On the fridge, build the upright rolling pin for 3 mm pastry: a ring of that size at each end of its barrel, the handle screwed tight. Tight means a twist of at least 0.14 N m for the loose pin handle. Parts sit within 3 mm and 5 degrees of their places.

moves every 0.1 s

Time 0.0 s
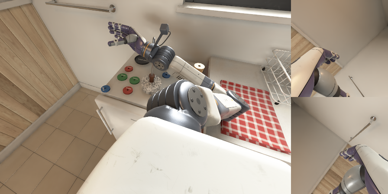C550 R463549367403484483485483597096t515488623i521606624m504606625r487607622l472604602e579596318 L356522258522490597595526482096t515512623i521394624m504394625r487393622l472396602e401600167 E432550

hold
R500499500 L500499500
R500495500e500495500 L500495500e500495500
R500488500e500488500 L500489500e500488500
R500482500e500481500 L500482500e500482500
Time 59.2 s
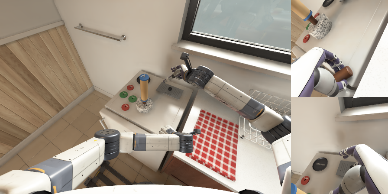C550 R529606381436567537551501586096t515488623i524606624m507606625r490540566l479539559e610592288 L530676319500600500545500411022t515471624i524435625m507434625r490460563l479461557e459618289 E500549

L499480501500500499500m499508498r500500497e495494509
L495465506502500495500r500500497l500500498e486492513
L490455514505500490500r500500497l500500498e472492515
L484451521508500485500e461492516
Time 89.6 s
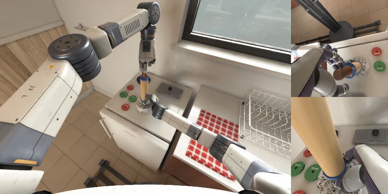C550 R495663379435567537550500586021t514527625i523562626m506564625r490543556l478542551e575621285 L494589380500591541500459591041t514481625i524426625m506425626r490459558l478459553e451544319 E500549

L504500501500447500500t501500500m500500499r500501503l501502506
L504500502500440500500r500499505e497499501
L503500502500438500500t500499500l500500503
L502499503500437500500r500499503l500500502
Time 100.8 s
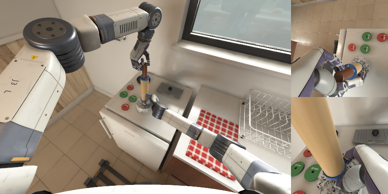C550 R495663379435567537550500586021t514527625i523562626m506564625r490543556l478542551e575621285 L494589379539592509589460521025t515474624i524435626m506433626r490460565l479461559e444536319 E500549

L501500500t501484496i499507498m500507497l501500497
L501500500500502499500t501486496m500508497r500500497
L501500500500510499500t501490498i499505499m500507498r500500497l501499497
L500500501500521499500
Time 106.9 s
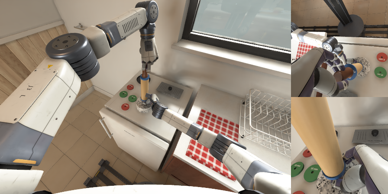C550 R495662379436567538551500586023t515525625i523563626m506563625r490543556l478542551e575621285 L494589379492592539480460590024t518473624i525437625m504432625r490457556l478458551e450544319 E500549

Rt500492499i500511499m500511499r500499502l500499501 Lt499509500i500488500m500489500r500501502l500501501
Rt500491499i500513499m500513500r500497503l501498505 Lt498509500i499487500m501491500r500503503l500502505
Rt500495499i500509499m500508500r500498506l500499503 Lt498506500i499492500m501497500r500502506l500501504
Rt500499500i500503501r500499504l501498504 Lm502501500r500501504l501502504
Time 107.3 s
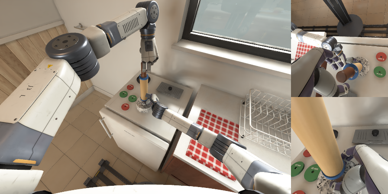C550 R495662379436567537550500586044t515517624i523575625m506576625r490540559l478540554e575620285 L494589379492591540481459589043t516482624i524424625m505423625r490460559l478460554e450543319 E500549

Rl501498503 Lt499500500m501502500l501501504
Rt500501500r500500502 Lr500500502l501501504
R506500497t500501500r500500502l500500502 L500494500500497500500r500500502
R516500490r500500502 L501482500500493500500r500500502
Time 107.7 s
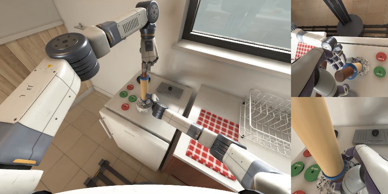C550 R495662379435567537550500586043t515518624i523575626m506576625r490540562l479538557e576621285 L494588379492591540481459589042t515482624i524425625m506424625r490460563l479461558e450543319 E500549

R528500482r500500502l500500501 L496470498498487501500r500500502l500500501
R535500474500500500500r500500502l500500502 L486466494496483501500r500500502
R538500467r500500502e541497473 L473477491493482501500r500500502e478486500
R536500460e542495469 L460499488490484501500e462497502
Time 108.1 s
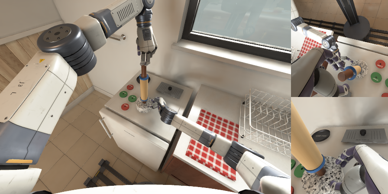C550 R508662370436567538551500586042t515518624i523575626m506576625r490540565l478539560e588620276 L489577377483593533463463585042t515482624i524425625m506425625r490460565l479461559e447538319 E500549

R529500461e536494469 L453519486487485501500e455510503
R523501467e528495472 L451531486486485500500e453521503
R514500479 L454534487486486500500e457525500
R507501490 L456535487486486501500e462525497
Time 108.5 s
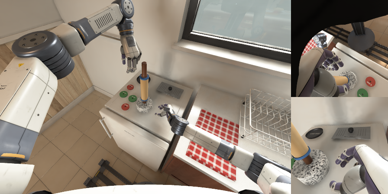C550 R518662357436567538550500586042t515518624i523575626m506576625r490540566l478539560e601618266 L471587370478597512446478581042t515482624i524425625m506425625r490460566l479461560e430544319 E500549

R502500498 L457535486486486501500e465525496
L456535486487486501500e465524494
L455534486487486501500e467522493
L455535486487486501500
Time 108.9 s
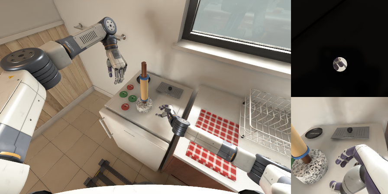C550 R519662356436567538550500586042t515518624i523575626m506576625r490540566l478539560e601618265 L453600364476597490431491572042t515482624i524425625m506425625r490460566l479461560e416553317 E500549

L460531488488488501500
L468525490491490500500
L480516494494493500500
L490507497
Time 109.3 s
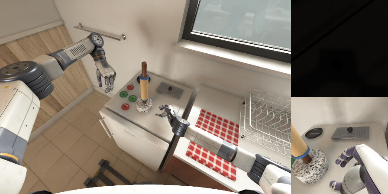C550 R519662356436567537550500586042t515518624i523575626m506576625r490540566l478539560e601618265 L441610359479594475422499563042t515482624i524425625m506425625r490460566l479461560e409560314 E500549

L498501499
hold
hold
hold
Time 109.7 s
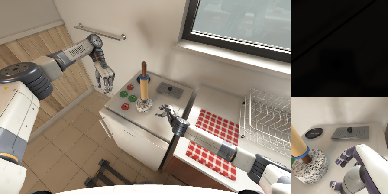C550 R518662356436567537550500586042t515518624i523575626m506576625r490540566l478539560e601618265 L439611359479594473421500561042t515482624i524425625m506425625r490460566l479461560e408561314 E500549

hold
hold
hold
hold
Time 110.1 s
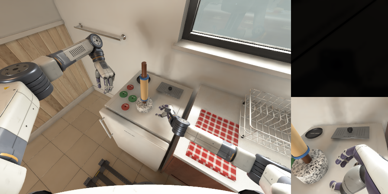C550 R518662356436567537550500586042t515518624i523575626m506576625r490540566l478539560e601618265 L439611359479594473421500562042t515482624i524425625m506425625r490460566l479461560e408561314 E500549

hold
hold
hold
hold
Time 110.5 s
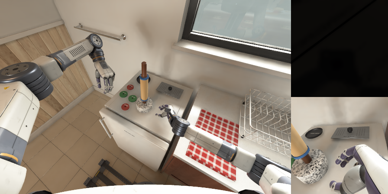C550 R518662356436567537550500586042t515518624i523575626m506576625r490540566l478539560e601618265 L439611359479594473421500562042t515482624i524425625m506425625r490460566l479461560e408561314 E500549

done
